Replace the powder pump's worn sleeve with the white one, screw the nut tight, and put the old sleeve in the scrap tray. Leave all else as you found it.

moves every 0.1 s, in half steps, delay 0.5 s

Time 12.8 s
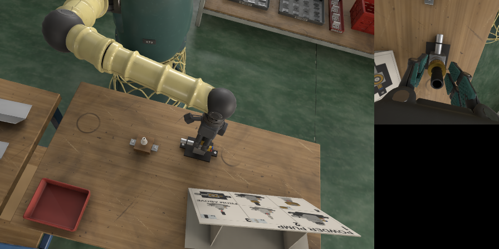C562 R543714346500600500547500588051e434654396

R500500500500606500500
R500500500499604502500
R500498500499604502500
R500498500500606500500
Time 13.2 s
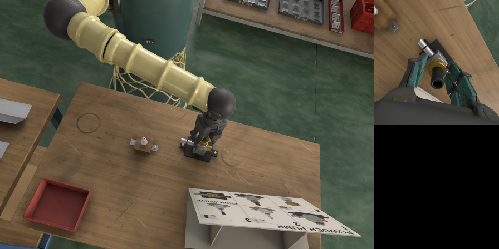C562 R543714346500600500596500527051e437647401

R500498500500604500500
R500500500500596500500
R500500500500560500500
R500498500500522500500
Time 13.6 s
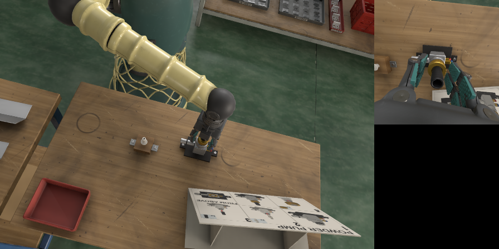C562 R543714346500600500586500449051e441638407

hold
R500500500499498502460
R500500500499498502460
R500500500500500500460
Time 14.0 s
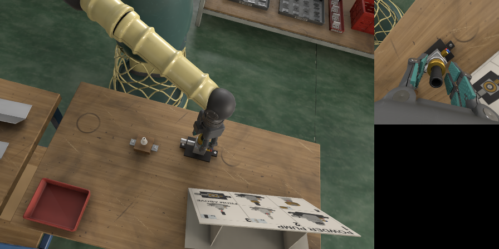C562 R543714346500600500525500403051e447631414

R499500497498500499465
R499500497498492499500
R499500497500456500500
R499500497500418500500
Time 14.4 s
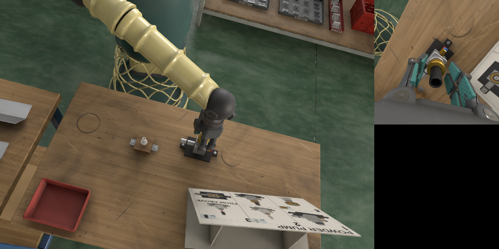C562 R543714346500600500516500401048e448630415

R499500497501400498500
R499500497501396498500
R498500499501396498500
R500500500501396498500
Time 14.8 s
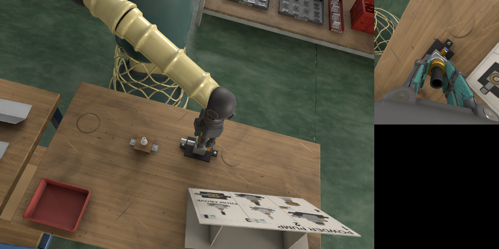C562 R543714346500600500518500402034e448630415

R500500500501396498500
R500500500501398498500e481536475
R498500499501398498500
R498500499501398498500
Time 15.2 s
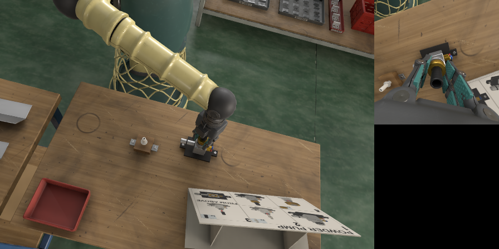C562 R543714346499600500577500436034e442637408

R498500499501398498500
R498500499500398500500
R498500499500398500500
R498500499500398500500
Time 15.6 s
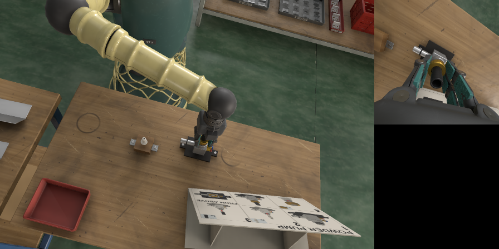C562 R543714346500600500600500509034e438645402

R498500499500396500500
R498500499500398500500
R498500499500398500500
R498500499500398500500
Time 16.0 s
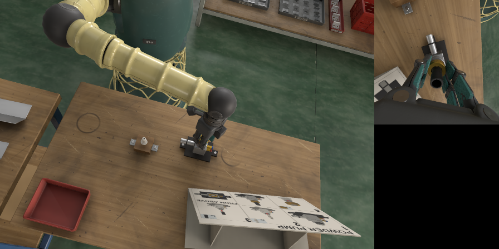C562 R543714346500600499564501577034e435653397

R498498499500398500500
R498498499500398500500
R499498497500398500500
R499498497500398500500
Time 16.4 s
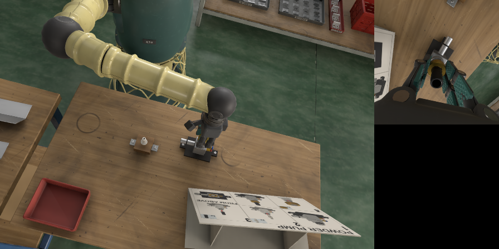C562 R543714346500600499492501600034e433661393

R499498497500398500500
R499498497500398500500
R499498497500398500500
R499498497500406500500
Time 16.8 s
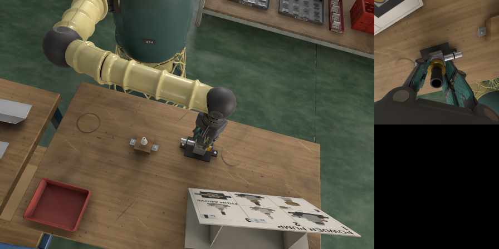C562 R543714346500600500424500565034e432667390

R501498498500442500500
R501498498498480499500
hold
hold
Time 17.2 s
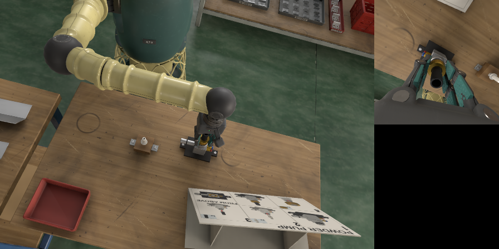C562 R543714346500600500400500492034e432673388

R501498498500502500517
hold
hold
R500500500498500499500
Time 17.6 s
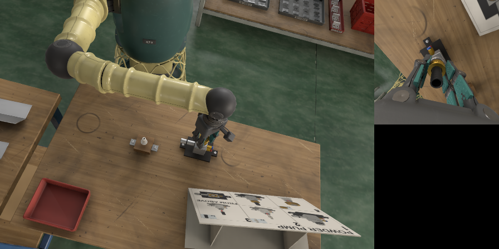C562 R543714346500600500414500449034e432676387

R500500500498522499500
R500500500500564500500
R500500500500592500500
R499500502500600500500
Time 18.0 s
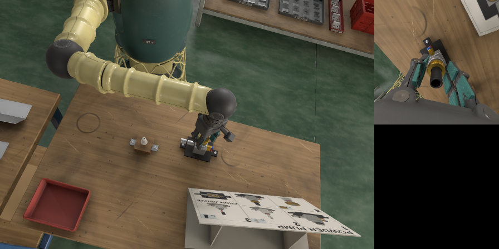C562 R543714346500600501414500449052e432676387

R499498502500600500500
R500498500500602500500
R502500501500604500500
R502500501500606500500
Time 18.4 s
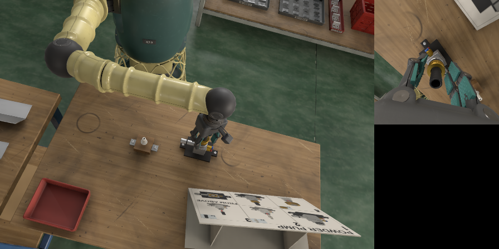C562 R543714346500600500405500469052e432674388

R500498500500606500500
R500498500500604500500
R498500499500604500500
R500500500500604500500
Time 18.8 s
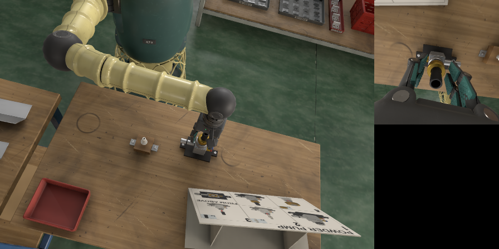C562 R543714346500600500410500545052e432668390

R499498502500606500500
R500498500500604500500
R500498500500604500500
R502500501500606500500
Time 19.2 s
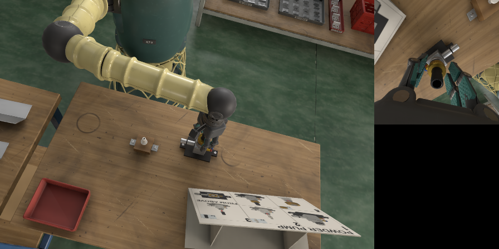C562 R543714346499600500470500595052e433662393

R502500501498606499500
R500498500498604499500
R498498499500604500500
R500498500500604500500
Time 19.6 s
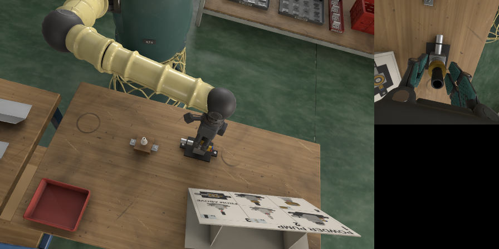C562 R543714346500600500548500588052e434655396

R502500501500604500500
R499498502500604500500
R498498499500606500500
R500500500500606500500
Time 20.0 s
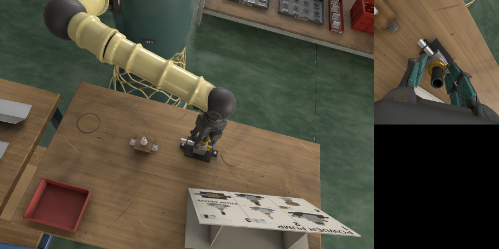C562 R543714346500600500597500526052e437647401

R502500501500604500500
R500498500500604500500
R498498499500588500500
R500498500500546500500
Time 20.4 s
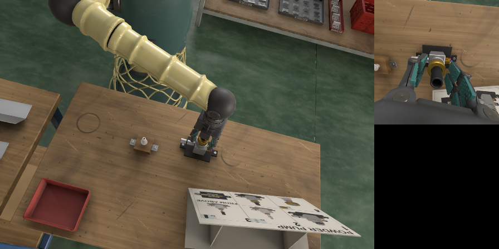C562 R543714346500600500586500448052e441638407

hold
R500502500500500500500
R500500500500500500460
R500500500500500500460
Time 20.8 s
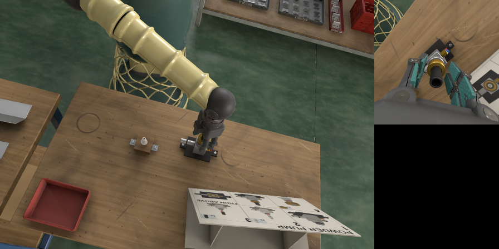C562 R543714346500600500522500402052e447630414

R500500500500500500460
R499500497499500502463
R499500497
hold
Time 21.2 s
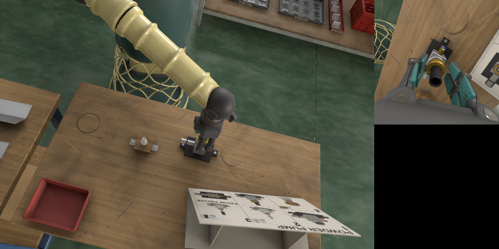C562 R543714346500600500501500400052e449629416

R499500497500484500500
R499500497500442500500
R499500497498408499500
R499500497500394500500
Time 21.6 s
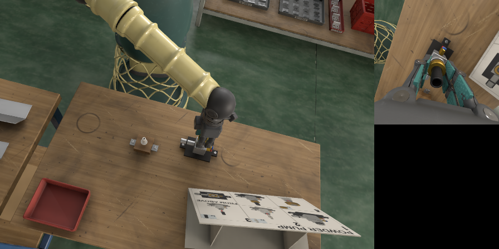C562 R543714346500600500501500400034e449629416

R499500497500392500500
R499500497501394498500
R498500499501394498500
R498500499501394498500
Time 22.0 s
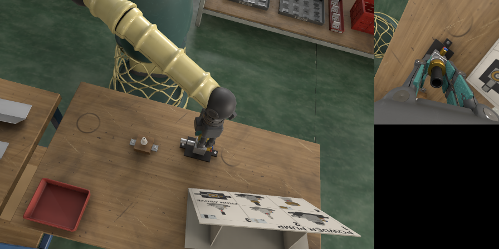C562 R543714346500600500520500402034e448630414

R498500499501394498500
R498500499501394498500
R498500499501394498500
R498500499501394498500
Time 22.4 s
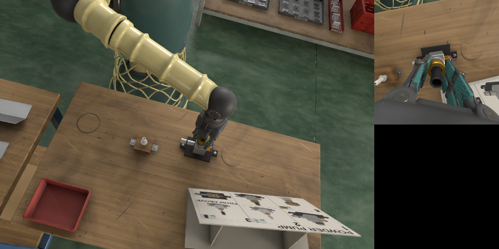C562 R543714346500600500584500446034e441639406

R498500499501394498500
R498500499501394498500
R498500499500396500500
R498500499500396500500
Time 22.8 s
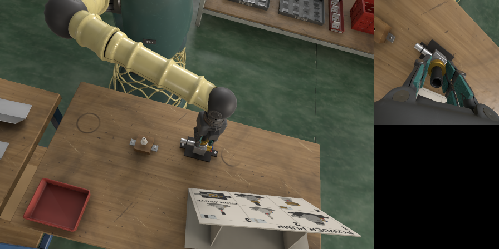C562 R543714346500600500597501524034e437648400

R498500499500394500500
R498500499500394500500
R498500499500394500500
R498500499500396500500
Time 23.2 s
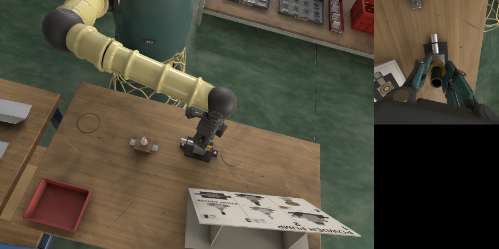C562 R543714346500600500549500587034e434656396

R498500499500396500500
R498500499500394500500
R499500497500394500500
R499500497500398500500
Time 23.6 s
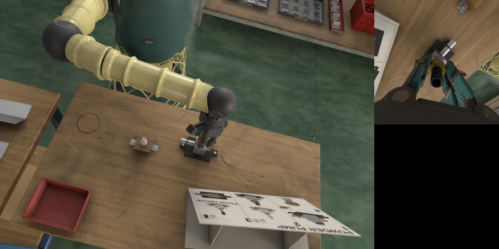C562 R543714346500600500472500596034e432663392

R499500497500400500500
R499500497500400500500
R499500497500410500500
R501500498500448500500
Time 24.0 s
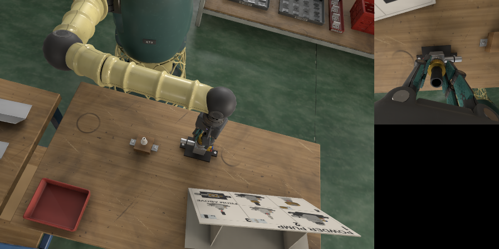C562 R543714346500600500411500546034e432670389

R501500498500484500500
hold
R501500498500500500500
hold
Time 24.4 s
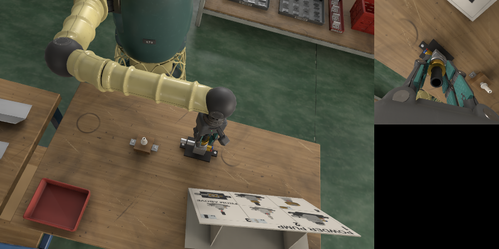C562 R543714346500600500405500470034e432675387

R501500498500502500517
hold
hold
hold
R500498500500510500500
